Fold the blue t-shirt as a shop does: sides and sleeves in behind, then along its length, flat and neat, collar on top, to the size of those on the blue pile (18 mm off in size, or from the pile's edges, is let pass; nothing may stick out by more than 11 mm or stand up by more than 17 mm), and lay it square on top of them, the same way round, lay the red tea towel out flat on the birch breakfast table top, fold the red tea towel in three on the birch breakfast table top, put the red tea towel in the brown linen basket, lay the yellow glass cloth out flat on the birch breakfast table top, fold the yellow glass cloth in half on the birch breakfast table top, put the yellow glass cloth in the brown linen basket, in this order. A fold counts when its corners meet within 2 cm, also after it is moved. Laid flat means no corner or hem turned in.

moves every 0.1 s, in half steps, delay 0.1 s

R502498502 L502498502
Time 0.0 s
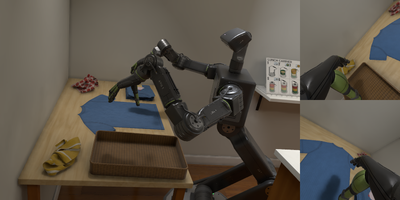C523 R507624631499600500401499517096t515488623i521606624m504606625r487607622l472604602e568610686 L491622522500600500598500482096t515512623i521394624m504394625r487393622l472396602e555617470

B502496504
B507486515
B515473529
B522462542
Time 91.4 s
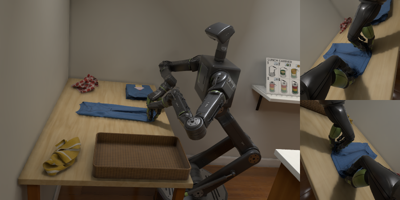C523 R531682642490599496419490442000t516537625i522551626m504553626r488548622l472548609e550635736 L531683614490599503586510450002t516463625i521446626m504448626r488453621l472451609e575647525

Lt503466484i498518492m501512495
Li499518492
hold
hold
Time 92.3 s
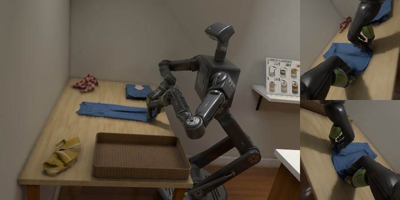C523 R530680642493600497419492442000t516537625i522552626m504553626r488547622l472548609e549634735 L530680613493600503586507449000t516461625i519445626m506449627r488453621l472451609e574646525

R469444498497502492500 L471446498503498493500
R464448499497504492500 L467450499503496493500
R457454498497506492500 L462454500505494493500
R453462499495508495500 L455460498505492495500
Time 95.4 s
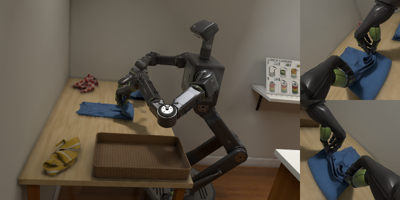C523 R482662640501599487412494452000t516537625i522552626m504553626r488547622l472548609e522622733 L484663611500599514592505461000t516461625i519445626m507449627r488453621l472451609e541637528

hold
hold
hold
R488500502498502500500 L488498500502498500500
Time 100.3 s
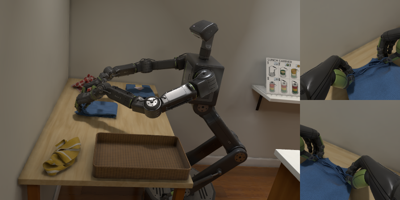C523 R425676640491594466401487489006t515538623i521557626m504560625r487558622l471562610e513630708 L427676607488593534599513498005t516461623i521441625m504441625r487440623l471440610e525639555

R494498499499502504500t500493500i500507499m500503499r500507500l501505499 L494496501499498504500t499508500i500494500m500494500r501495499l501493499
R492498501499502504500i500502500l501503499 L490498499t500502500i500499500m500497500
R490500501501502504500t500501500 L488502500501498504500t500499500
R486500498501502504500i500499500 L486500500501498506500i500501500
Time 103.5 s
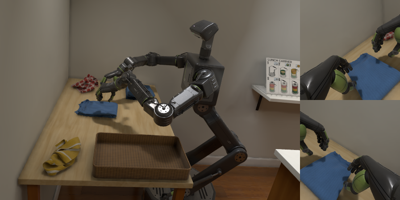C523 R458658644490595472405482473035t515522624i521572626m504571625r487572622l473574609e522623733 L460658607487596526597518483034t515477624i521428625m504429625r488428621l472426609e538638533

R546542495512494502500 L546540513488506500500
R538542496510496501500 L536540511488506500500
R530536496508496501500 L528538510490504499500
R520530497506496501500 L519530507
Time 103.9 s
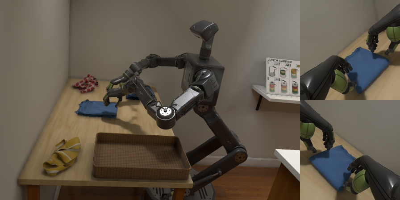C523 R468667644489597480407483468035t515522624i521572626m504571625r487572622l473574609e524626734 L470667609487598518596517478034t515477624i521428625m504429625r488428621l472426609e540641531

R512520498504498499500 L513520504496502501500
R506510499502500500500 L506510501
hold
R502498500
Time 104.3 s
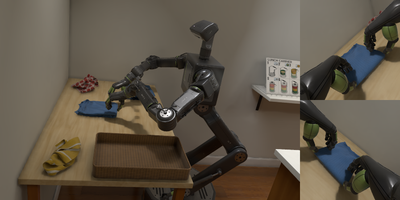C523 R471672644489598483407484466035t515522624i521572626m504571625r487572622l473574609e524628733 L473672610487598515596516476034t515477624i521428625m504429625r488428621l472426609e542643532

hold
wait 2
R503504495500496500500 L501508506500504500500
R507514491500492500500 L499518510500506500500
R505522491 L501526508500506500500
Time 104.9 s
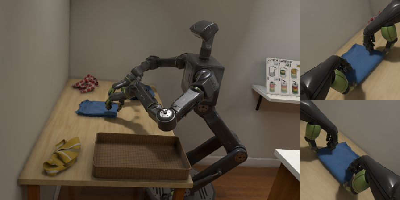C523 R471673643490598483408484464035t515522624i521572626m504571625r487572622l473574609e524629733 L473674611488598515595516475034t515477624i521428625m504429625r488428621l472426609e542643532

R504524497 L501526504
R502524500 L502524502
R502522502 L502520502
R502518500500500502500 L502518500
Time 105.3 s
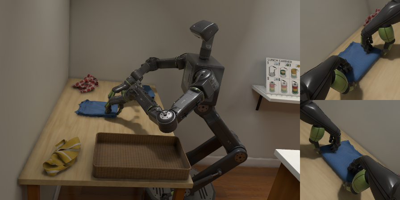C523 R471678642490598483409484463035t515522624i521572626m504571625r487572622l473574609e525631732 L472679611488598515595516473034t515477624i521428625m504429625r488428621l472426609e543646533

R502516500 L502516500
R502512500 L502512500
R502510502 L502510500
Rm500501501 Lt500501500
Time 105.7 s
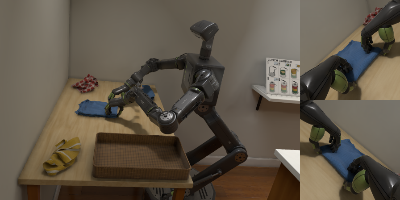C523 R471681642489598483409483463035t515522624i521572625m504571625r487572622l473574609e525633732 L472682612488598516595516473034t515477624i521428625m504429625r488428621l472426609e544647533

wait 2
Lt500501501
R500506500t500504501i500495500m500496501r500495500l500495500 L500504500t500496500i500504500m500504500r500505500l500506500
R498506500 L498504500
R498506500t500504500i500495500m500496501r500495500l500495500 L496506501t500495500m500504500
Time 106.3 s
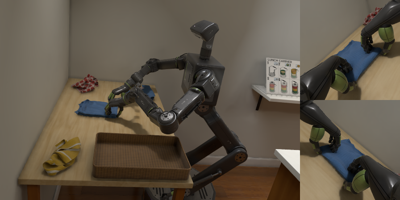C523 R471681642488598483409483463032t515523625i521570626m504569625r487570622l473571609e525633732 L472682612487598516595517473032t515477624i521430625m504430625r488430621l472428609e544647533

R498506500t500506500i500494500m500496501r500495500l500495500 Lt500496500i500504500m500504500r500505500l501505500
R498508500t499506500i500494500m500496501r500495500l500495500 L498506500t500496500i500504500m500504500r500505500l501505500
R498508500i500494500m500496501r500495500l500495500 L496506499t499495500r500505500l500505500
R498508500t499506499i500493499m500495500r500494500l500495500 L496506499t499494500i500505500m500504501r500505500l500505500
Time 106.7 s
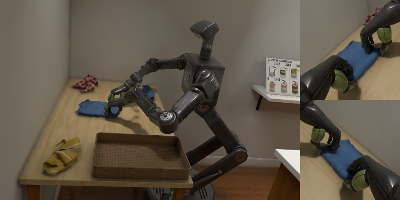C523 R470681641488598483409482462021t516528625i521564626m504564625r487565622l472565609e525633732 L471682612487598516595517473026t516475625i521434625m504434625r488434622l473435609e543648533

R498508500t499507499i500493499m500495500r500494500l500495500 L496506499r500505500l500504500
R498510502i500493499m500495500r500494500l500495500 L496508499t499494499i500504500m500504500r500506500l500505500
R498510502i500494500r500494499l500495500 L498508498t499493499i500505500m500505500r500506500l500505500
R498510502t499506500i500494500m500501501r500494499l500495500 L498508498i500505500r500506500l500505500
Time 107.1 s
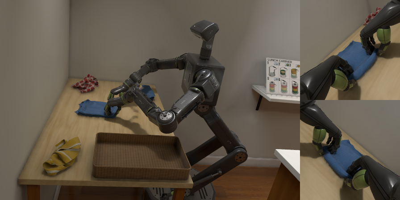C523 R469681641488598483409482462012t516532625i521559626m504560625r487559622l472559609e524633731 L470682612487598516595517473019t516471625i521438625m504438625r488439622l472441609e543647534

Rt499501499i500493499m500502500r500494499l500495500 Lt499494500i500505500m500504501r500507499l500505500
Ri500492499r500494500l500495500 Lt499499499i500506499m500505500r500507499l500505500
Ri500492499r501494500l500495500 Li500506500m500505500r500507499l500505500
Rt500516496i499492497m500498500r501496500l500499500 Li500506500m500506500r500506500l500505500
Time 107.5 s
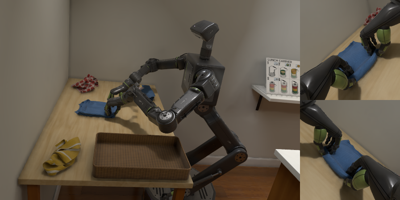C523 R468681641488598483409482462012t516531625i522555627m504560624r487554622l472553609e524633731 L469682612487598516595517473013t517470625i521443626m504441626r487446622l472447609e542647534

Rt502527491i498487494m500495499r501495498 Li500506500m500501500r500506500
Rt503536485i498484491m500493497 Li500508499r500505499
Rr501494497 Li499508498m500499499
Rt504533485i499482491m500494498r501496498 Lt500487497i499508497m500505499
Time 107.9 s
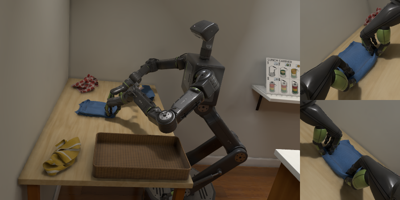C523 R468681641488598483409482462005t515536624i521554627m504557623r487552622l472553609e524633731 L469682612487598516595517473011t517470624i522447626m504443626r487451622l472451609e542647534

Ri499480491l500499500 Lt501475492i498512494m500509497
Lt502467487i498516492m501511496
Lt502470487i498517492m501510496
Li498519492
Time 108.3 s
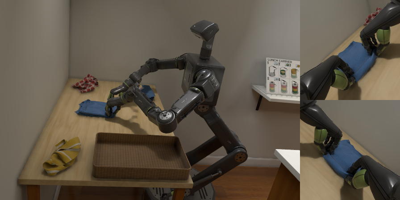C523 R469681641488598483409482462004t515538624i519556627m504557624r488550621l472552609e524633731 L469682612487598516595517473002t517465624i521448626m504447624r487451622l472451609e542647534

R501510504 Lt501471487m500508497
L502510498i497520491
Lm501509497
Lt502470487i497520491
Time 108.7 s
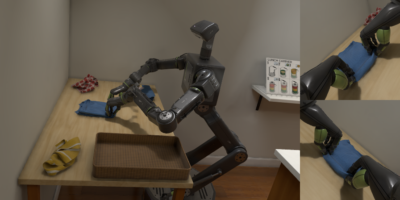C523 R469681641488598483409482462004t515538624i519556627m504557624r488550621l472552609e524633731 L469682612487598516595517473000t517464624i521448626m504448625r487452621l472451609e542647534

Lm501509496
Li498521491
Lt502470486
Lt502469486m500509496
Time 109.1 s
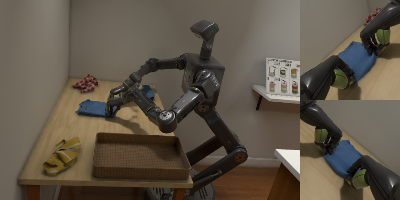C523 R469681641488598483409482462004t515538624i519556627m504557624r488550621l472552609e524633731 L469682612487598516595517473000t517464624i521449626m504449625r487452621l472451609e542647534

hold
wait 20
R499500504 L501500496
R499486504502502498500 L499488496500500498500
R496470503502504498500t504530486 L497470496500502500500m502509496
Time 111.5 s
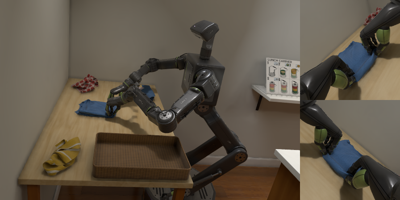C523 R469681641489598483409483462004t515538624i519556627m504557624r488550621l472552609e524633731 L470681612487598516595517473000t517464624i521449626m503450625r487452621l472451609e542647534

R496456501500506500500 L496454499500504500500
R498446498 L498446498i497521490
R496446501500502500500m500493497 L496446499e483470496
R494446501500502500500 L494446499500500502500
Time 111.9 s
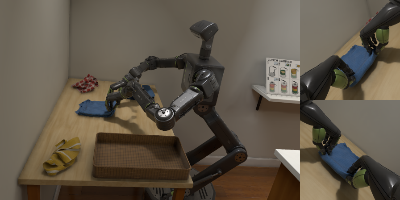C523 R467671641489598483408483465003t514539624i519556627m504557624r488549620l472552609e523629731 L468672612488598516594516471000t517463624i522449626m505451625r487453621l472451609e540643534

R492448501498502500500 L492448499
R490450499498502502500t505530486i501478491 L492450499502500502500
R490450499498502502500 L490450499
R490450499498500502500 L488450498503498504500
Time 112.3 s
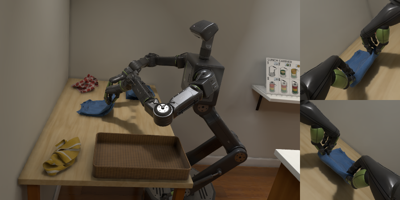C523 R465661641488598483407482466003t514539624i518556627m503557624r488549620l472552609e521624731 L466662611487598517594517471000t518463624i522449626m505451625r487453621l472451609e537638533

R486450502497500505500 L488450498
R486456502i502477491 L490456499503498504500
R488464502498502502500l500499500 L490462499503498504500
R492472501498502502500 L492474499
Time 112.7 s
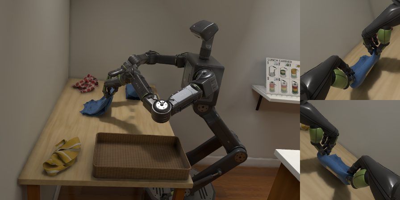C523 R462651641485597481408480467003t514539624i519556627m503557624r488549620l472552609e520619730 L463652611484597518594520473000t518463624i522449626m505451625r487453621l472451609e534634534

R496480501t505531485m501492497 L496480499500500502500
hold
hold
R502498500
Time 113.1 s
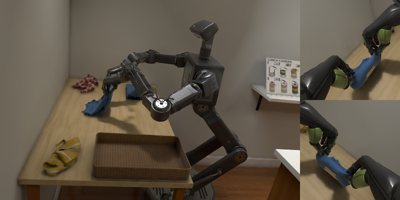C523 R461648641485597480408479468003t515538624i520555627m504557625r488549620l472551609e519618730 L462649611484597519594521473000t518463624i522449626m505451625r487453621l472451609e533633535

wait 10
R500490500 L500488500500498502500
R498480500498500502500 L498480500
R496466501 L496468501500500502500
R496456501498500502500 L494458499500500502500
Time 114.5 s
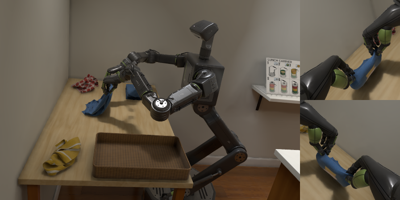C523 R460647641484597480408478468003t515538624i520555627m504557625r488549620l472551609e519617730 L461647611483597519594522474000t518463624i522449626m505451625r487453621l472451609e533632535

R496446499498500502500 L494446499501500504500
R496442499499500504500 L496440499503500504500e488468502
R496438499499500504500 L498436498503500504500
R498436498499502506500 L499436496501500506500
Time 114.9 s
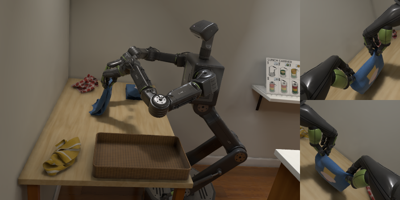C523 R459636641482596479408476468003t515538624i520555627m504557625r488549620l472551609e518612729 L460637611481596520593524474000t518463624i522449626m505451625r487453621l472451609e531627535

R502436498499502506500 L504438497501500506500
R507438495497500507500 L508438497503498508500
R519442493497502507500 L517442491503500508500
R533448489497504507500 L528448486503502508500
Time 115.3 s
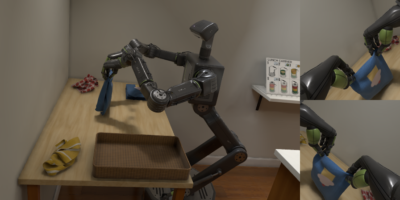C523 R459623640478595478409471469003t515539624i520556627m504557625r488549620l472551609e518606728 L460624610476595521593528475000t518463624i522449626m505451625r487453621l472451609e529621536

R542454484497504507500 L540456482503502506500
R547462479497504507500 L543462479503502506500
R549468477497504505500 L545468477503504506500
R551474474497506505500 L547474475503504506500
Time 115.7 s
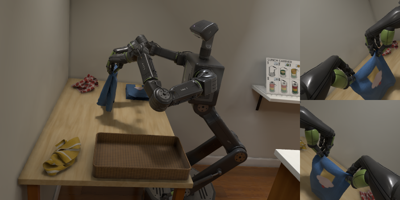C523 R467614637472593476410466473003t515539624i520556627m504558625r488549620l472551609e517602727 L467615607472593523591534475000t518463624i522449626m505451625r487453621l472451609e532619531

R552482472497506505500 L549484473503504504500
R554490470499506504500 L548490469503506504500
R554494466499506504500i499477490 L546494467503506504500
R553496462499506504500 L545496465501506504500
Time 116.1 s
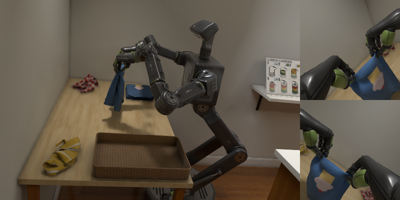C523 R477610631468592476410463477003t515539624i520556627m504558625r488549620l472551609e515598722 L476611601469592526588538472000t518463624i522449626m505451625r487453621l472451609e539619523

R551496462498506502500 L543498463500506502500
R549496462500506502500 L543498463502506502500
R547498461500508502500 L541496462502506502500
R548498459500508502500 L539496460500506502500e569490460
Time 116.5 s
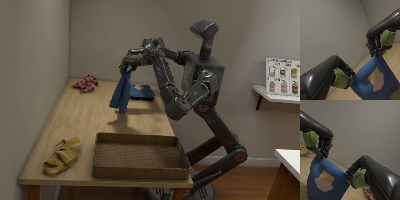C523 R488610623465591476410460482003t514539624i520556627m504558625r488549620l472551609e512595712 L485611593468590529586540469000t518463624i522449626m505451625r487453621l472451609e551619514

R546496457498506502500e495466436 L538498458500508502500e577484460
R544496457498506502500e505444441 L538498458500508502500
R544496457500508502500e513428439 L536496458500506502500
R542498457500508502500e521428436 L534498459500506502500
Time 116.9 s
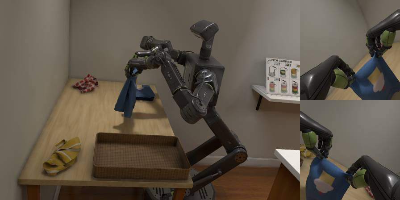C523 R497610613462590478410458487003t514539624i520556627m504558625r488549620l472551609e511587699 L493611583468590531584542465000t518463624i522449626m505451625r487453621l472451609e567616506

R542496455500506502500e527430435 L534498457500508502500
R540496456500506502500e531434435 L534498457500508500500
R540496456498508500500e535442432 L530496457500508500500
R536498458498506500500e537452434 L528496459500506500500
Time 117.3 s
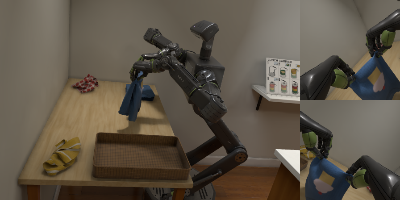C523 R506609603459589480410457492003t514539624i520556627m504558625r488549620l472551609e516572685 L500611573469589533582543461000t518463624i522448626m505451625r487453621l472451609e586609501

R529498463500506500500e534458444 L523498466500506500500
R524496470500504500500e534464455 L518496473
R517498479500502500500e530472467 L511498480502504500500
R512498486500502500500e521482477 L508498487
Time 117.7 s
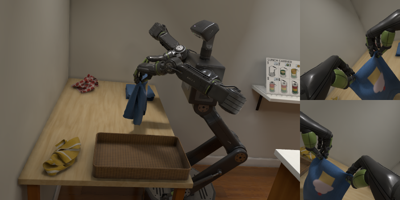C523 R512609595458589482410457496003t514539624i520556627m504558625r488549620l472551609e524562673 L505610565470589534580543458000t518463624i522448626m505451625r487453621l472451609e602598502

Re512490486
hold
hold
hold
